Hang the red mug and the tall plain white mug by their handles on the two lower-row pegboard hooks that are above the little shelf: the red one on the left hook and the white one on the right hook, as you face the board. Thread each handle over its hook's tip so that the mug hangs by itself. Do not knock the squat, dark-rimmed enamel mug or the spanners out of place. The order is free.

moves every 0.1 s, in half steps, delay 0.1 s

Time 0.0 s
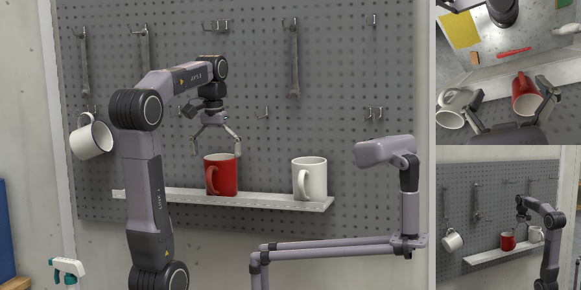C512 R492597648500600499407500537092

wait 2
R505492505506496499460
R508486513514492496460
R513482518519490495460
R515482522521488495460
R518484526525484494464
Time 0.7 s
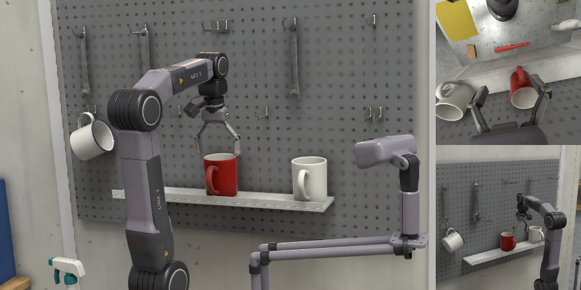C512 R494595650501600508406499533074

R520488527529482492500
R520496527529484494500
R518504528529484494500
R518510526527484494500
R517514522525486494500
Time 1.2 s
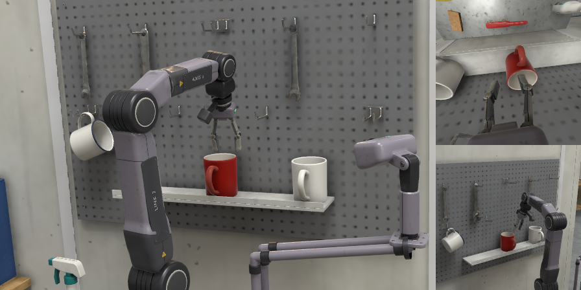C512 R499593657504594534402498518038

R513514518521488495500
R508512515516490496500
R505508509
R502504502502500500500
hold
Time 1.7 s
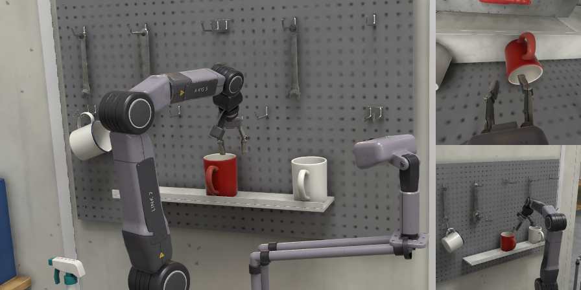C512 R502596662503587549400500507038

hold
hold
R499508506
R500520514
R501530520
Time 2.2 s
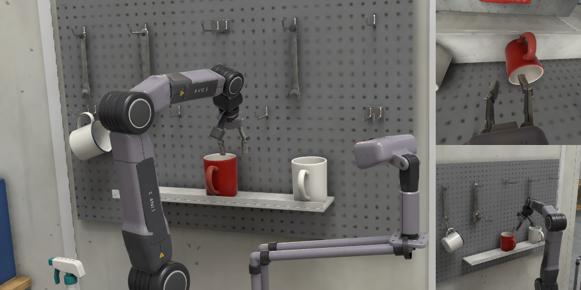C512 R502597662504587550400500508038

R501536522
R501538522
R501534520
R500526516
R500518510
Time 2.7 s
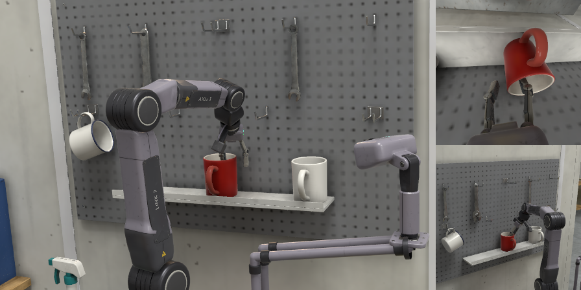C512 R502606668504587549400500508038

R501510504
hold
R500500500
R500498500500500500462
hold
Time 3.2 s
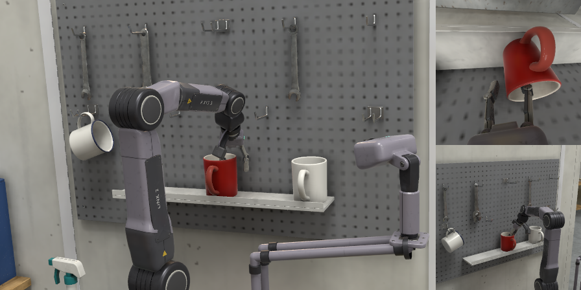C512 R502608669504587549400500508038

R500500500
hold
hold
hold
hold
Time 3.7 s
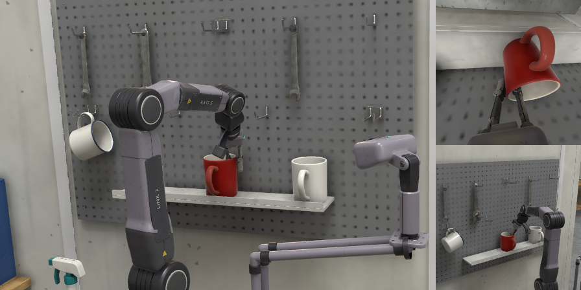C512 R502608669504587549400500508006

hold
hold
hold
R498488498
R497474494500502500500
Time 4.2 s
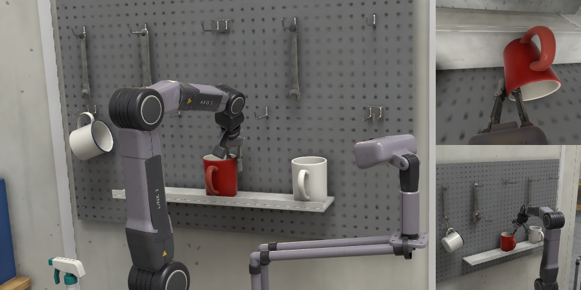C512 R502608669504587549400500508006

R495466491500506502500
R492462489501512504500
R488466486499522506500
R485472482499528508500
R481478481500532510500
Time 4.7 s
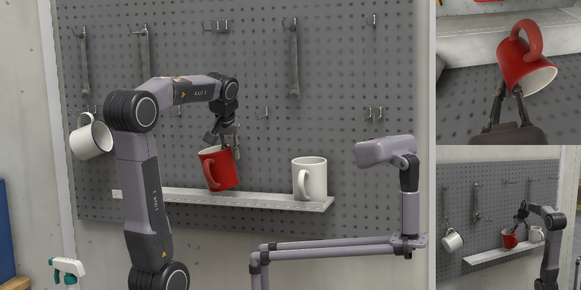C512 R500600666507587548402497520010

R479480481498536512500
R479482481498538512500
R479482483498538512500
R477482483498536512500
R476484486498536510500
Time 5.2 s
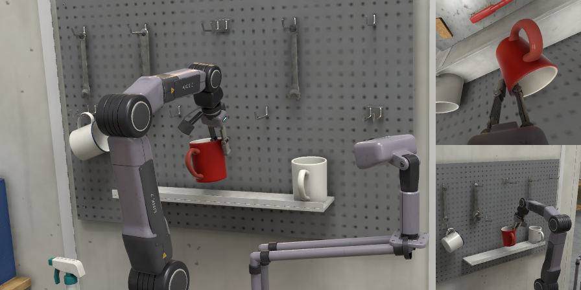C512 R495595661514589543415488552010

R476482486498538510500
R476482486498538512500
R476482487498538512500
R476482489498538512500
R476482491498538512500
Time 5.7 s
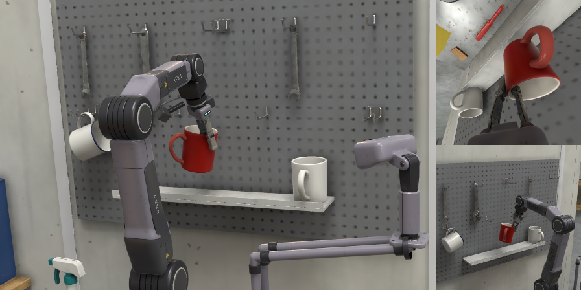C512 R488590657519592534440484578006

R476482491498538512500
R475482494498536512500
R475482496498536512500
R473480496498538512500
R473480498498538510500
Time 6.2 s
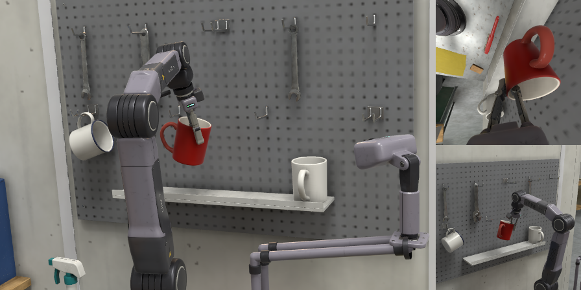C512 R482586655519595524472481594006

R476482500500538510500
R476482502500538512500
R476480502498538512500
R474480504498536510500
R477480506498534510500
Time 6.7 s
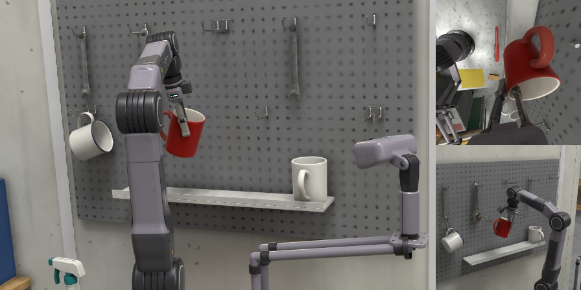C512 R475581655517597515508483598006

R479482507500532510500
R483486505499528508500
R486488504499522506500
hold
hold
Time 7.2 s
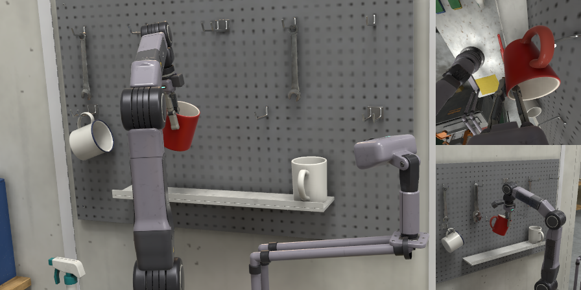C512 R470577657513599510534486593006

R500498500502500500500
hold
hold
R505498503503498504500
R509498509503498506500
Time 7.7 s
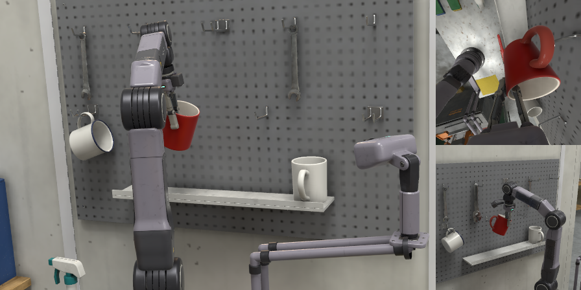C512 R470577657513599510534486593006

R512498514503498506500
R513500516503498504500
R513502518
R511504521
R509508519505498503500
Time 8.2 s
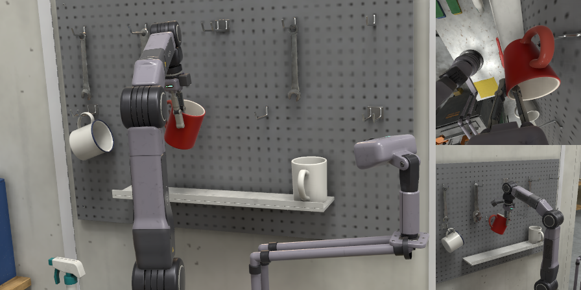C512 R474577661509599512533486593006

R508512515507498507500
R508516511510496513500
R507518509513492520500
R505520507514490524500
R505522505514490526500
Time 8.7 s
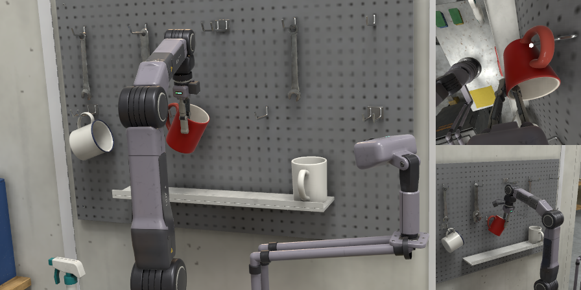C512 R476582665496598520531482594006

R503522506516490528500
R501520506516490528500
R499520506514492528500
R497522507514492528500
R495522507514490528500
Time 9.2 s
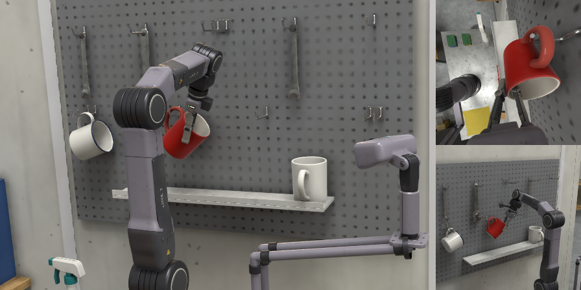C512 R476588667469590531528477593006

R495520507513490530500
R493518507513492530500
R491516507512492528500
R491514507510492523500
R495510505507494517500
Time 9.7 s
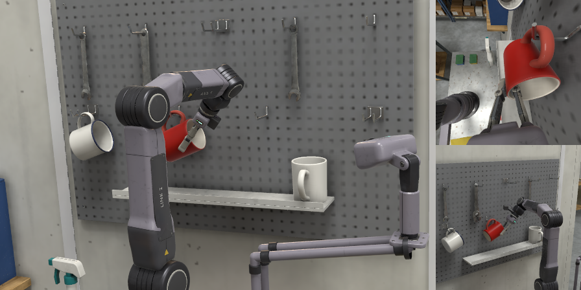C512 R474593669444574537526473593006

R496506503502498510500
hold
R502502498
R502502498500500500500
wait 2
R502502498498500500532
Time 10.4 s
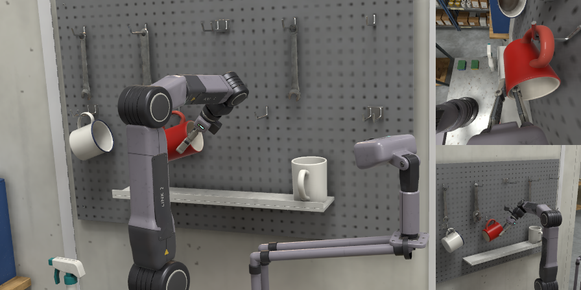C512 R473594669439569538526473592006

hold
hold
R500502500
hold
hold
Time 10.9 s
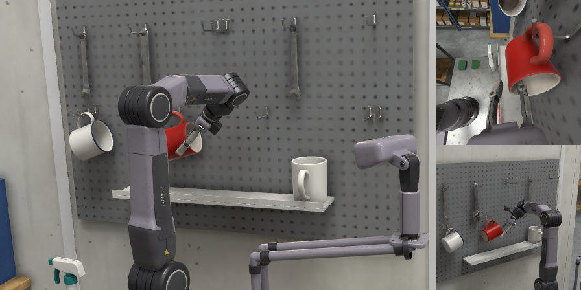C512 R473594669439569537526473593028

hold
hold
R500498500
R508490497
R517482491
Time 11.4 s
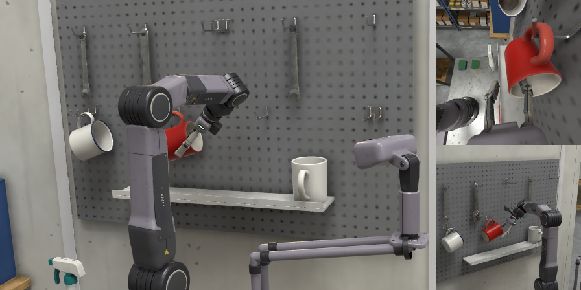C512 R473594669439569537526473593038

R524474486
R528468484
R530466481
R527468478
R519472477
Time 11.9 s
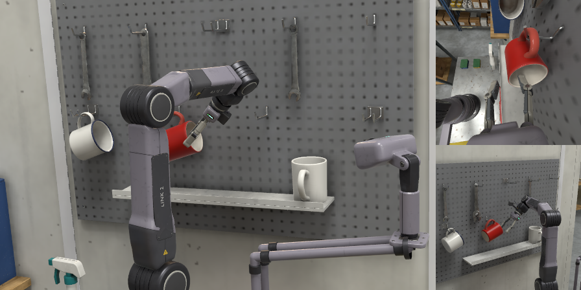C512 R479587665439569537526473593038

R511480480
R506490489
hold
R500500500
hold
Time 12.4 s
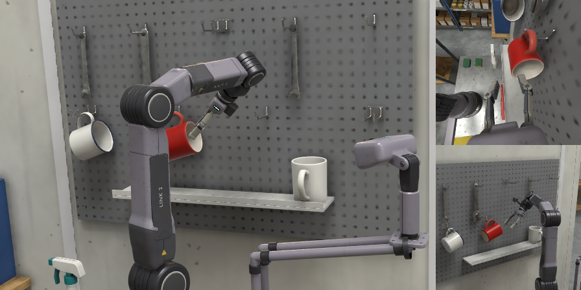C512 R482583661439569537526473593038

R502500498500500498500
R507502495501496492500
R517502489502492486500
R524502482501486480500
R529504475502484473500
R532504473503482469500
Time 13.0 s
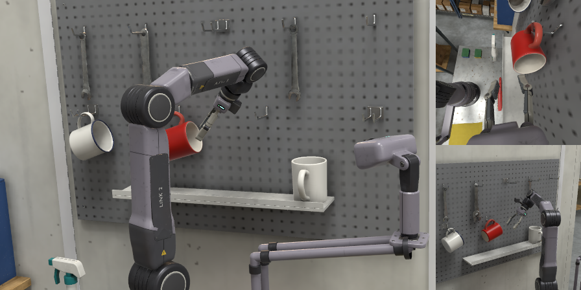C512 R486583658445576534516470594038

R534502471505480467500
R536502468503480467500
R536502468503480467500
R534502469503480467500
R534502469503480467500
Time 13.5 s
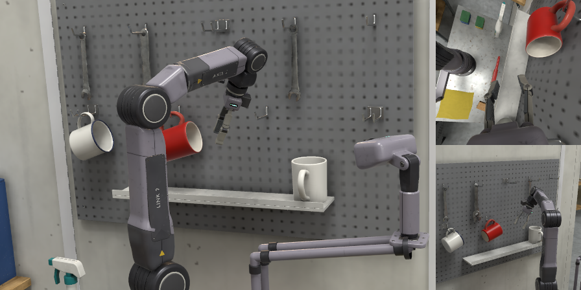C512 R496584650464589529488465593038

R536502470503480467500
R537504474503480467500
R537506478503480467500
R539508480503482467500
R542508485505482467500
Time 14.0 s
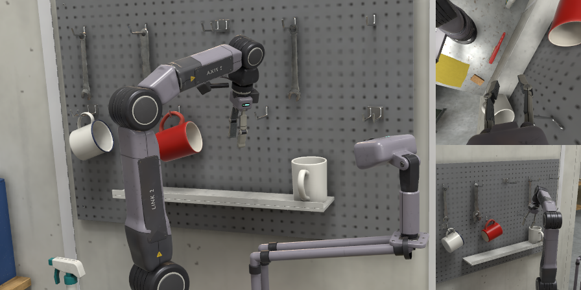C512 R505585643488595527461470587038

R543510491505480467500
R546514497503480467500
R547516503503480467500
R550520511503480467500
R553522518503482467500
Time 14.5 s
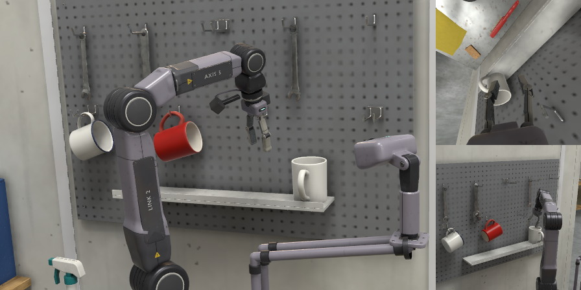C512 R518589642511594531438482577038

R557524526503482467500
R553524530504482471500
R545522528502486475500
R534518523503490481500
R518510513502494490500
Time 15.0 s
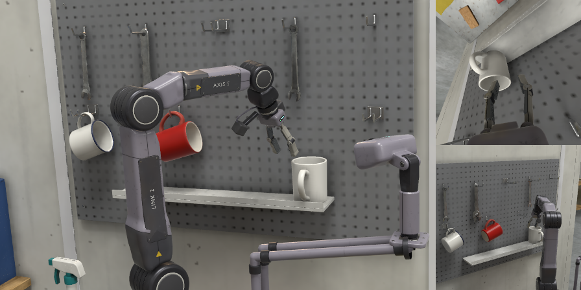C512 R531595649530588537425498566038

hold
R500500500
hold
R500502500
R503510504
R507520509
R510530513500498500500
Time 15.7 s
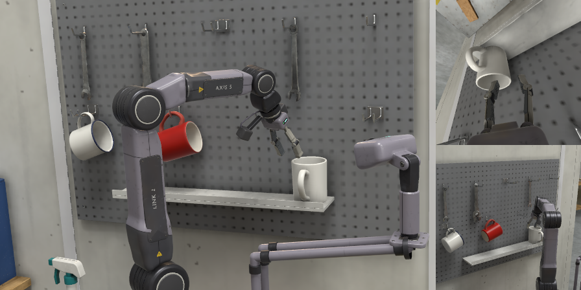C512 R533597650532587538424500564038

R512536514
R513536516
R512532514
R510526511
R507516509
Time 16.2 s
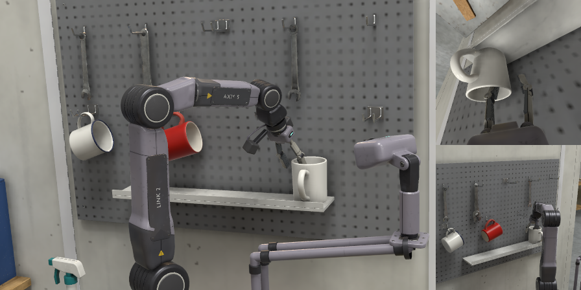C512 R536606654532587539423500564038

R503508506
hold
hold
R500500498500500500462
hold
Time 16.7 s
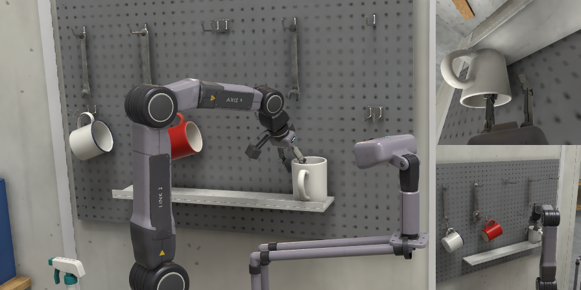C512 R537608655532587539423500564038

R500500500
hold
hold
hold
hold
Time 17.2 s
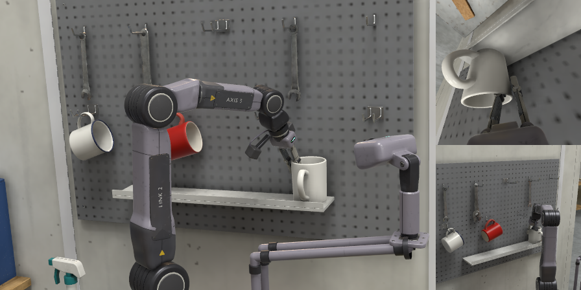C512 R537608655532587539423500564006

hold
hold
hold
R500488498
R497476494500498500500
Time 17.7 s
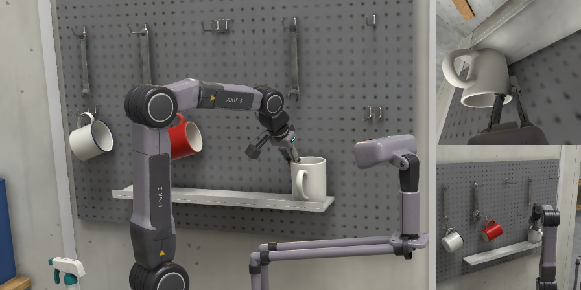C512 R537608655532587538423500564006

R490466489498494498500
R483464484495490497500
R476466477495482497500
R468472473493474497500
R461478470493470495500
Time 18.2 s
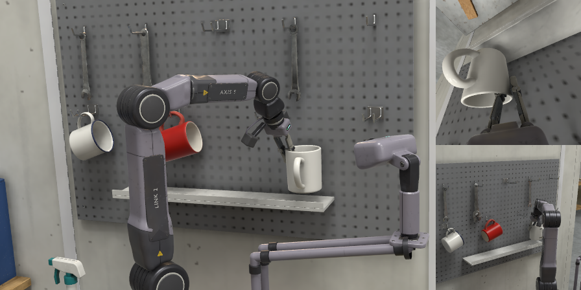C512 R533600651529587540417502555006

R457482468491466493500
R457482468491464493500
R459482470491464495500
R461484472489466496500
R462484475489466494500
